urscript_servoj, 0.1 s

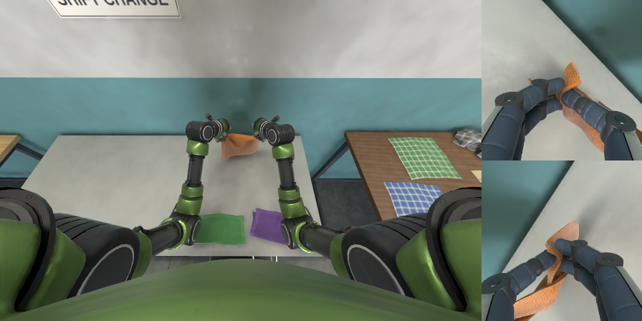R joints -12 7 118 17 -66 145, 607 -92 1031, 44 1 -90, -67 -66 -33, 0, tips 0 -14 144, 12 0 146, -12 1 145. L joints -11 9 117 23 -73 135, 602 86 1031, 42 -1 -91, 55 -80 25, 0, tips 0 8 144, 12 -5 147, -12 -5 146. Torso joints 668. Base. Head 0 60. Camera 100 0 1657, 50 0 -87, 0 -100 0
servoj([-0.2067, 0.1297, 2.0551, 0.2988, -1.1432, 2.5357]) # right
rq_move(255) # right
set_thumb([0.000, -0.014, 0.144]) # right
set_index([0.012, 0.000, 0.146]) # right
set_middle([-0.012, 0.001, 0.145]) # right
servoj([-0.1976, 0.1590, 2.0431, 0.4038, -1.2667, 2.3583]) # left
rq_move(255) # left
set_thumb([0.000, 0.008, 0.144]) # left
set_index([0.012, -0.005, 0.147]) # left
set_middle([-0.012, -0.005, 0.146]) # left
set_torso([0.668])
set_base([0.000, 0.000, 0.0000])
set_head([-0.0007, 1.0471])

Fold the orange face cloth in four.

servoj([-0.2395, 0.0934, 2.1550, 0.1804, -1.1003, 2.6683]) # right
set_thumb([0.000, 0.015, 0.127]) # right
set_index([0.012, -0.024, 0.131]) # right
set_middle([-0.012, -0.021, 0.132]) # right
servoj([-0.2018, 0.1502, 2.1258, 0.3931, -1.2884, 2.3495]) # left
set_thumb([0.000, -0.022, 0.123]) # left
set_index([0.012, 0.021, 0.131]) # left
set_middle([-0.012, 0.020, 0.131]) # left
set_base([0.000, 0.000, 0.0001])
